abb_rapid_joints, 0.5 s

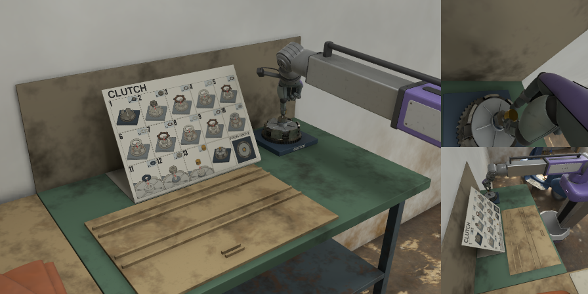R joints -7 93 261 -27 -67 49, 882 39 112, -1 0 -100, 80 -60 -1, 0, tips 15 34 122, 16 63 122, 7 32 70, -8 28 64, -17 31 56. Torso joints 638. Base. Camera -258 863 656, 80 -42 -44, -46 -89 1
MoveAbsJ [-7.2,92.8,261.5,-27.0,-67.4,49.0], vmax, fine, tool0;
g_MoveTo 0.0;
Set_thumb [14.9,34.3,122.1];
Set_index [15.6,62.9,122.3];
Set_middle [7.1,32.4,70.0];
Set_ring [-7.8,28.4,64.0];
Set_little [-17.1,31.1,56.5];
Set_torso [637.8];
Set_base [0.0,0.0,0.0];

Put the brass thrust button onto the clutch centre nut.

MoveAbsJ [-7.3,92.5,261.3,-27.1,-67.1,49.2], vmax, fine, tool0;
g_MoveTo 0.6;
Set_thumb [16.3,50.2,116.1];
Set_index [17.7,48.4,118.4];
Set_middle [7.0,32.0,70.2];
Set_ring [-8.0,28.3,63.2];
Set_little [-16.6,31.1,57.2];
Set_base [0.0,-0.1,0.0];
